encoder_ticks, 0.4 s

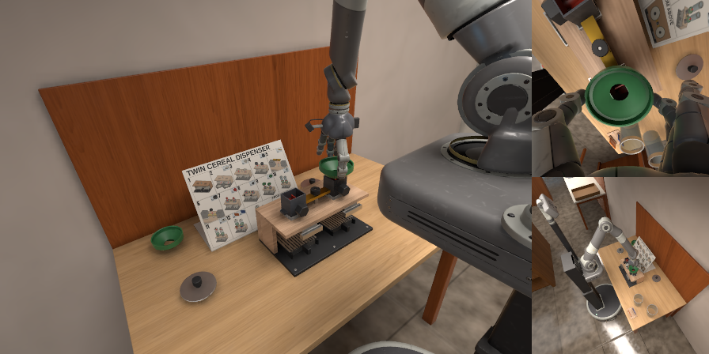R joints -11 34 -26 124 24 33 -19, 490 -89 261, 1 0 -100, 87 -49 1, 104, tips 0 -67 176, 30 107 171, 0 61 178, -30 95 176. Torso joints 921. Base. Camera -93 524 678, 76 -44 -48, -54 -84 -8
1920,2436,1749,3456,2324,2420,1833,104,0,-67,176,30,107,171,0,61,178,-30,95,176,921,0,0,2048

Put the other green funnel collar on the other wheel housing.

1923,2439,1753,3455,2327,2412,1829,89,0,-42,176,30,109,170,0,24,174,-30,94,176,921,0,0,2048
